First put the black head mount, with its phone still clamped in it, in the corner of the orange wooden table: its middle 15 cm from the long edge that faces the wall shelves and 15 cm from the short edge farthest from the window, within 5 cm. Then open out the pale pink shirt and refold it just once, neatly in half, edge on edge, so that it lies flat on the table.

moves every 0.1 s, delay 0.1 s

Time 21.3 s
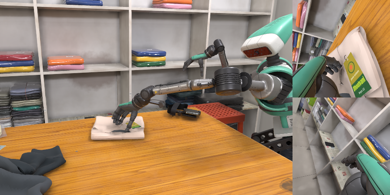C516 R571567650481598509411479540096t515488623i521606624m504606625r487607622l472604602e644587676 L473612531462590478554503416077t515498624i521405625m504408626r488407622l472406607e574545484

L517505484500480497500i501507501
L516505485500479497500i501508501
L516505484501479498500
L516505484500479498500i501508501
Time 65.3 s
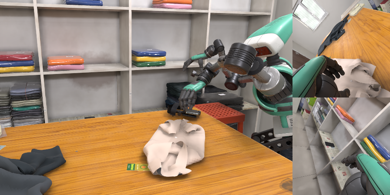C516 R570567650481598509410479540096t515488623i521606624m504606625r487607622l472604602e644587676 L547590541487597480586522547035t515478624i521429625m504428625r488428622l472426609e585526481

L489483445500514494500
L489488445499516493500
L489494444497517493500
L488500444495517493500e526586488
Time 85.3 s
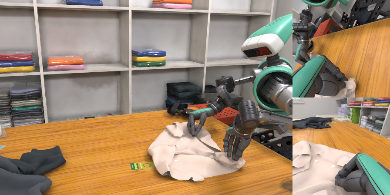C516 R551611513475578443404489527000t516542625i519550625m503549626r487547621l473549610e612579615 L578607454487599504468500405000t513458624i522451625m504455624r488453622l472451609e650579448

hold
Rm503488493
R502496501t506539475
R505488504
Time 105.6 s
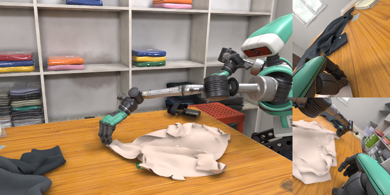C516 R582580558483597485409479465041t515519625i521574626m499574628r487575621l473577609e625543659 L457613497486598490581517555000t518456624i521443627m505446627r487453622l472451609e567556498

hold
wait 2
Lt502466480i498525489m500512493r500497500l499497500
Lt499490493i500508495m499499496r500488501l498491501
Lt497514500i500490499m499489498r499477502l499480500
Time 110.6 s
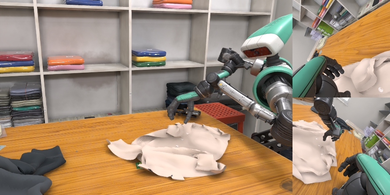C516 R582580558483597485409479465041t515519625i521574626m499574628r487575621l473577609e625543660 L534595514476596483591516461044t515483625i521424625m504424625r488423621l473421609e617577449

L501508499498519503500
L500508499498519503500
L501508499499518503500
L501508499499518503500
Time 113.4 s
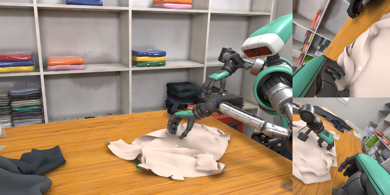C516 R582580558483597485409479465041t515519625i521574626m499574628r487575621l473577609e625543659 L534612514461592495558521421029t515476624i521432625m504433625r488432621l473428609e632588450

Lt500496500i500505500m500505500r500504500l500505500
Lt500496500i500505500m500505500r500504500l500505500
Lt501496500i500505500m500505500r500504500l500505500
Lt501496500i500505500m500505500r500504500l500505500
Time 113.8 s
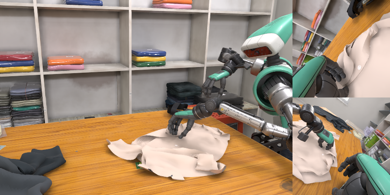C516 R582580558483597485409479465041t515519625i521574626m499574628r487575621l473577609e625543659 L534612514461592495558521421019t514473624i521439625m504439625r488437621l473434609e632588450

Lt501495500i500505500m500505500r500504500l500506500
Lt500495500i500505500m500505500r500505500l500506500
Lt500495500i500506500m500506500r500505500l500506500
Lt500495500i500506500m500506500r500505500l500506500
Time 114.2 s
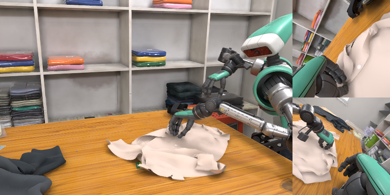C516 R582580558483597485409479465041t515519625i521574626m499574628r487575621l473577609e625543659 L534612514461592495558521421008t515468624i521445626m504446626r488442621l473441610e632588450

Lt500495500i500506499m500506500r500505500l500506500
Lt500495500i500506499r500505500l500506500
Lt500494500r500505500
Lt500492500r500505500
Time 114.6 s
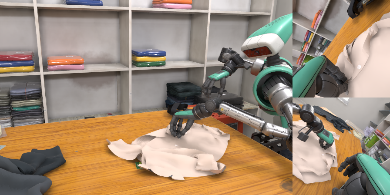C516 R582580558483597485409479465041t515519625i521574626m499574628r487575621l473577609e625543659 L534612514461592496558521421000t515464625i522450626m504451627r488449622l473450610e632588450

Lt501486495i499507497m500505497
Lt504469486i497517492m501508495
Lt507456474i496524487m501511493
Lt507455473i496525487m501510494
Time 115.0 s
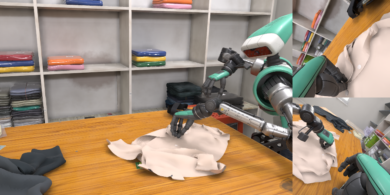C516 R582580558483597485409479465041t515519625i521574626m499574628r487575621l473577609e625543659 L534612514461592496558521421000t514460625i522452625m505455624r488453622l473451610e633588450

Lt507459474
Lt507461475
L500498501
L499490502
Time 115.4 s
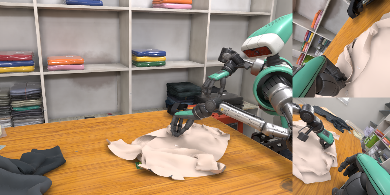C516 R582580558483597485409479465041t515519625i521574626m499574628r487575621l473577609e625543659 L534612514461592495558521421000t514456623i522451625m504454625r488453622l473451610e632588450

L498482505
L495476508498499498500
L494475511496498495500
L492475514495498493500
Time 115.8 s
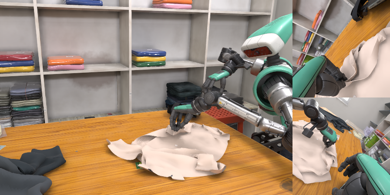C516 R582580558483597485409479465041t515519625i521574626m499574628r487575621l473577609e625543659 L532605517463593493559518421000t514455623i522451625m504454625r488453622l473451610e628586449

L492479514495498493500
L495486509
L498495503499499498500
hold
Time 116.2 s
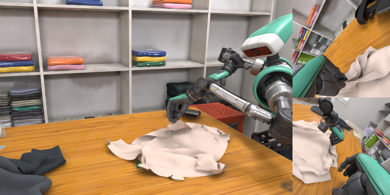C516 R582580558483597485409479465041t515519625i521574626m499574628r487575621l473577609e625543659 L530598521471595487562509422000t514455623i522451625m504454625r488453622l473451610e615576449

hold
hold
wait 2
L499498502
L493493514497499496500
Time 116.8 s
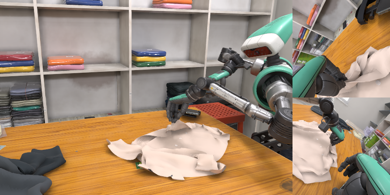C516 R582580558483597485409479465041t515519625i521574626m499574628r487575621l473577609e625543659 L530598521471595487562509422000t514455623i522451625m504454625r488453622l473451610e615575449

L486488527495497492500
L481485537493496489500
L479486540493495489500
L479491541493496489500e452441542
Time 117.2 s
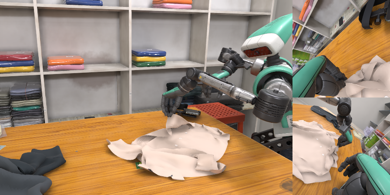C516 R582580558483597485409479466041t515519625i521574626m499574628r487575621l473577609e625543659 L525594531483596479565495424000t514455623i522451625m504454625r488453622l473451610e601560454

L479498542493496489500e457453548
L480506542494496489500e460466553
L480512541494496490500m501512493e465477554
L481517538494497491500
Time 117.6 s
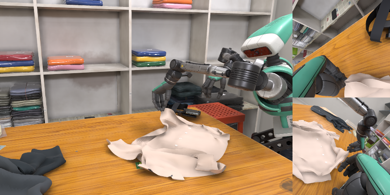C516 R582580558483597485409479465041t515519625i521574626m499574628r487575621l473577609e625543659 L518595548500595469567477430000t513455623i522451625m504454625r488453622l473451610e583540473

L482520536494497492500
L485521530495497493500t508463476
L488521525496498494500
L489520519497499495500
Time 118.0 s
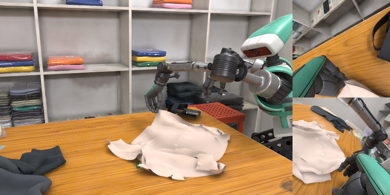C516 R582580558483597485409479466041t515519625i521574626m499574628r487575621l473577609e624543659 L512603561513591461566463435000t513455623i522450625m504454625r488453622l473451610e572536496

L491519516498499496500
L494512510499499498500
hold
hold
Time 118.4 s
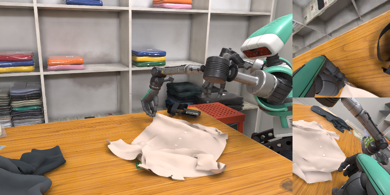C516 R582580558483597485409479465041t515519625i521574626m499574628r487575621l473577609e624543659 L509609567518589459565457437000t513455623i522450625m504454625r488453622l473451610e568540508

L501499499
hold
hold
hold
hold
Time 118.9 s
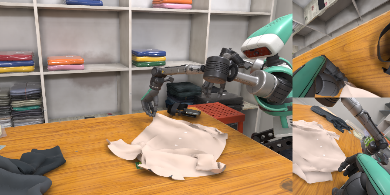C516 R582580558483597485409479465041t515519625i521574626m499574628r487575621l473577609e624543660 L509609567518589459565458437000t513455623i522450625m504454625r488453622l473451610e568540507

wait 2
R500506489503496497500t500501500i500499500m500499500r501499500l500499500
R499513476505493493500
R498519466508490490500e481499464
R498521463509489490500t500501500e481501460
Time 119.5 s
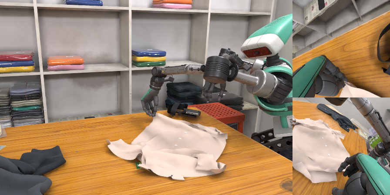C516 R581585550493599490410489457039t515520625i521574626m499573628r487574621l473576609e619543651 L509609567518589459565458437000t513455623i522450625m504454625r488453622l473451610e568540507

R499521462509489490500e483501458
R499521461508489489500e486499455
R498521461508489489500e490495452
R498521462509489490500e492501451
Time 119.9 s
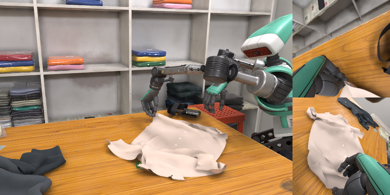C516 R581594535509600502418509443038t515520625i521574626m499573628r487574621l473576609e613543633 L509609567518589459565458437000t513455623i522450625m504454625r488453622l473451610e568540507

R499521463509489491500e493511450
R499521466508490491500e495517451
R500520476505493493500e498514465
R500517487503496496500
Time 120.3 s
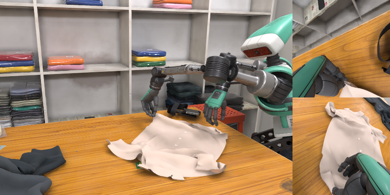C516 R581602522521597515429526434038t515520625i521574626m499573628r487574621l473576609e611548614 L509609567518589459565458437000t513455623i522450625m504454625r488453622l473451610e568540507

R501516495501498499500e499512493
R502517499e498513499
R502517501
R502516502
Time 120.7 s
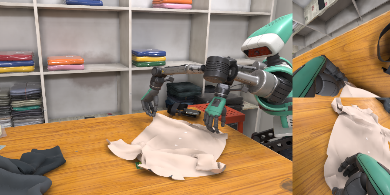C516 R581609521522596517431528433038t515520625i521574626m499573628r487574621l473576609e610552612 L509609567518589459565458437000t513454623i522450625m504454625r488453622l473451610e568540508

R502510501
Rm500501499
Rm501501499
Rm502501498 L500500500
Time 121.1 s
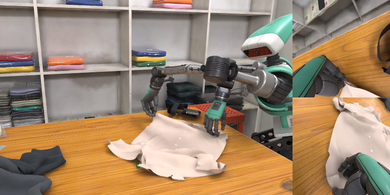C516 R582612521522596517431527433038t515520625i521574626m500573627r487574621l473576609e610553613 L509609567518589459565458437000t513454623i522450625m504454625r488453622l473451610e568540507

Rm503501498
Rm503501498
Rm502501500
Rm500500501
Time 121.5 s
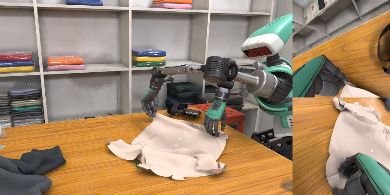C516 R582612521522596517431527433038t515520625i521574626m504574625r487574621l473576609e610553613 L509609567518589459565458437000t513454623i522450625m504454625r488453622l473451610e568540508

hold
R502499502
R504499504t500504500i500496500m500496500r500497500l500497500
Rt500505500i500494500m501494500r500495500l500495500
Rt500505500i500494500m501494500
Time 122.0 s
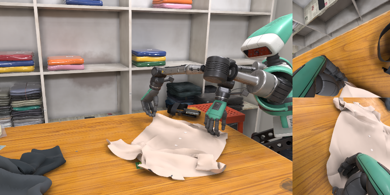C516 R583612522522596517431527433034t515522625i521571626m503571626r487572621l473575609e610553614 L509609567518589459565458437000t513454623i522450625m504454625r488453622l473451610e568540508

R500500500t500505500i500494500m501494500r500496500l500495500
Rt500505500i500494500m500494500r500496500l499495500
Rt500505500i500494500m500494500r500496500l499495500
Rt500505500i500494500m500494500r500496500l500495500
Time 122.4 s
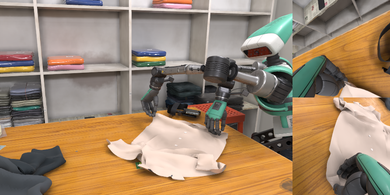C516 R583612523522596517431527433019t515529625i521563626m504562626r487566621l472567609e610553614 L509609567518589459565458437000t513454623i522450625m504454625r488453622l473451610e568540508

Rt500505500i500494500m500494500r500496500l500495500
Rt500505500i500494500m500494500r500496500l500495500
Rt500505500i500494500m500494500r500496500l500495500
Rt500505500i500493500m500494500r500496500l500495500
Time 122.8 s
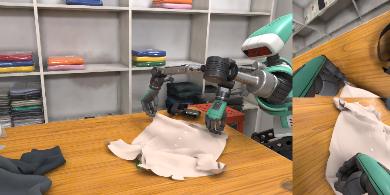C516 R583612523522596517431527433005t516535625i521556626m504555626r487561621l472561609e610553614 L509609567518589459565458437000t513454623i522450625m504454625r488453622l473451610e568540508

Rt499505500i500493499m500493499r500495500l500495500
Rt499505500i500493498m500493499r500495500l500495500
Rt500507499r500495500l500495500
Ri499498499m500499499r500494500l500494500
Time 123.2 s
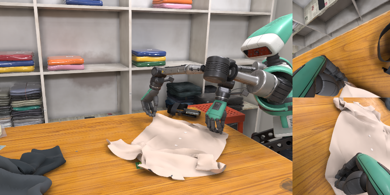C516 R583612523522596517431527433000t515537626i522551626m504549626r487556621l472556609e610553614 L509609567518589459565458437000t513454623i522450625m504454625r488453622l473451610e568540508

Rt502523492i498488496m501495497r500492500l500494500
Rt504537481i497479490m501490494
Rt506546472i497473486m501487492r500496500
hold
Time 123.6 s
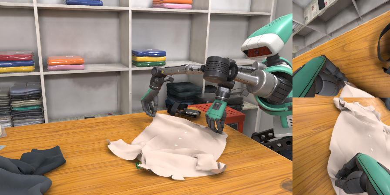C516 R583612523522596517431527433000t515539625i521551626m503549626r487548622l472549609e610553614 L509609567518589459565458437000t513454623i522450625m504454625r488453622l473451610e568540508

hold
R501498501m501486492
R504491503
R507485506499500501500
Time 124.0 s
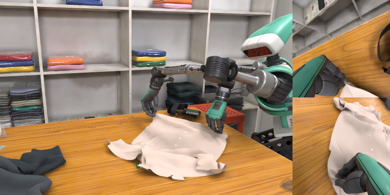C516 R583611523522596517431527433000t515540625i521551626m504549626r487547622l472549609e610553615 L509609567518589459565458437000t513454623i522450625m504454625r488453622l473451610e568540508

R511482509495500504500
R512484510493500507500
R509491508494500506500
R504497503
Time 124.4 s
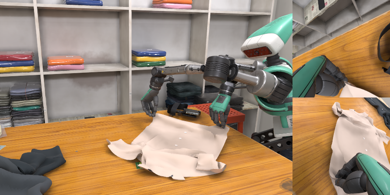C516 R587605526514599510429517432000t515540625i521551626m504549626r487547622l472549609e610549623 L509609567518589459565458437000t513454623i522450625m504454625r488453622l473451610e568540507

hold
hold
hold
hold
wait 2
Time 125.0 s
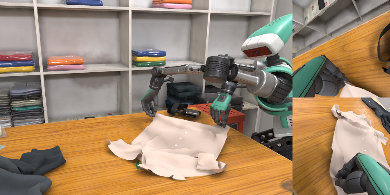C516 R587605526514599509429517432000t515540625i521551626m504549626r487547622l472549609e610549623 L509609567518589459565458437000t513454623i522450625m504454625r488453622l473451610e568540508

hold
R505503506496500505500 L502501501
R510507512491500511500 L504502502
R512511515489500513500 L505504503
R511513512489500513500e502519529 L504504503
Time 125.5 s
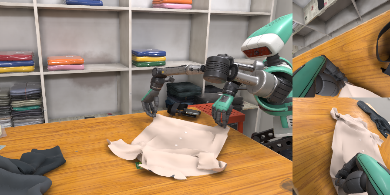C516 R590607529502600500428502431000t515540625i521551626m504549626r487547622l472549609e611550632 L510610567518589459565458437000t513454623i522450625m504454625r488453622l473451610e568540507

R509515509490500512500e502532526 L503506502
R507515507491500511500e503537522 L503506502
R504508504494500507500e503524513 L502503502
R502503502
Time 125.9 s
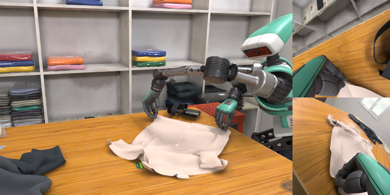C516 R592613532488598488429483432000t515540625i521551626m504549626r487547622l472549609e613562640 L511612568518589459565458437000t513454623i522450625m504454625r488453622l473451610e568540508

hold
R500501500
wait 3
Lt507466479i496524487m501510494r500499500l499499500
Lt505483491i498510495m500498498r499491501l499495500
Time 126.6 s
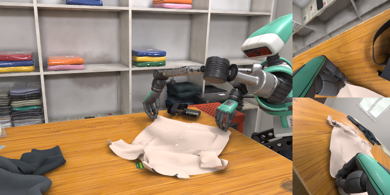C516 R592613532487598488429482432000t515540625i521551626m504549626r487547622l472549609e613562641 L511612568518589459565458437000t513454623i522450625m504454625r488453622l473451610e568540508

Lt502509500i499489500m500483500r499483501l498481501
Lt502523502i500480500m500477501r499475502l499479500
Lt503528503i499479500m500482501r501483500l500486500
Lt502522502i499483499m500487501r501492499l501493499
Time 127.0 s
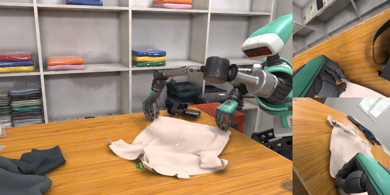C516 R592613532487598488429483432000t515540625i521551626m504549626r487547622l472549609e613562641 L511612568518589459565458437025t515472624i522433626m504432626r487429623l471431610e568540508

Lt500507501i499494500m500496500l501495499
Lt500499500
L498494501501499501500
L492478503504498505500
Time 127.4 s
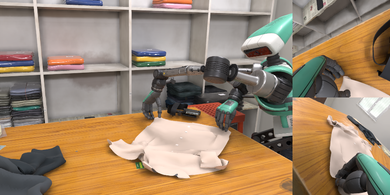C516 R592613532487598488429483432000t515540625i521551626m504549626r487547622l472549609e613562641 L511612568518590459566458437036t515479625i521428625m504428626r488428622l472426609e568540508

L488465497507496508500
L491464478508495509500i500501500
L498472459507494508500
L502480447505494506500
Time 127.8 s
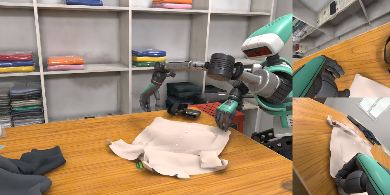C516 R592613532487598488429482432000t515540625i521551626m504549626r487547622l472549609e613562641 L507599561510595469574473438035t515478624i521428625m504428626r488428622l472426609e573535496

L504484443504495504500e523507447
L505486442504495504500e525513449
L505486442504494504500e528516452
L506486442504494504500e530519456
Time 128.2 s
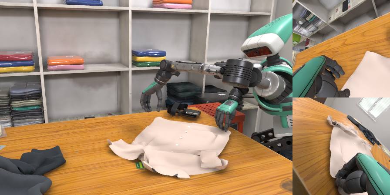C516 R592613532487598488429483432000t515540625i521551626m504549626r487547622l472549609e613562641 L508593539505597477580482443035t515478624i521428625m504428626r488428622l472426609e583540474

L506488442504495504500e530525460
L507491442504495504500
L508495442503494504500t500504500i500496500m500496500r500495500l500496500
L509498442503494503500t500510500i500490500m500490500r500489500l501493500
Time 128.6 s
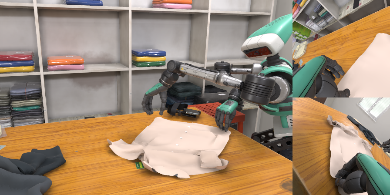C516 R592613532487598488429483432000t515540625i521551626m504549626r487547622l472549609e613562641 L510589518501598482584490447035t515478624i521428625m504428626r488428622l472426609e592548462

L510502442502494502500t500515500i500486500m500485500r500486500l500485500
L511507443502494501500t500517500i500483500m500483500r500484500l500484498
L512511444501494501500t500518500i500483500m500483500r500483499l500485496
L512512444501494501500t500513500i500487500m500488500r500487499l500491496
